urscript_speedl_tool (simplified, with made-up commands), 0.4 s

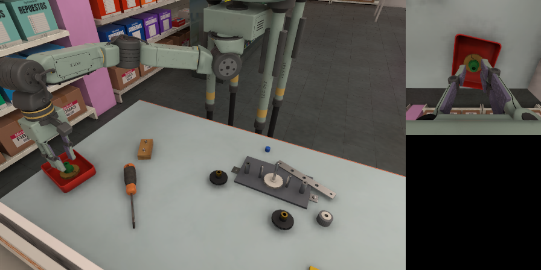R -386 459 469, 0 100 0, -45 0 -89, 31. Base. Camera 520, 0 63 78, 100 0 0

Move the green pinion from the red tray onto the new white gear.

speedl(in_tool([0.000, 0.000, 0.034, 0.00, 0.00, 0.00]), a=5)
rq_move(190)
set_base([0.000, 0.000, 0.000])
